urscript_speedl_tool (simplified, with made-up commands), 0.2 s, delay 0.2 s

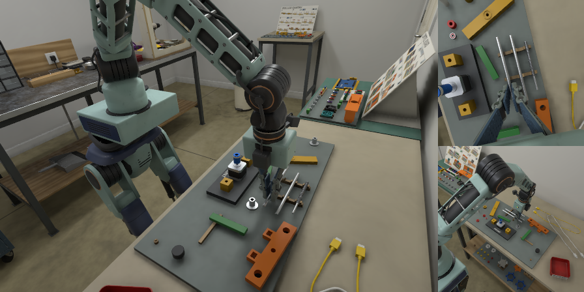R 97 427 448, 8 99 12, 85 0 -53, 7. Base. Camera 475, -4 53 84, 100 7 0

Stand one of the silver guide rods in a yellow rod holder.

speedl(in_tool([0.034, -0.026, -0.242, -0.05, -0.31, -0.03]), a=5)
rq_move(255)
set_base([0.000, 0.000, 0.00])
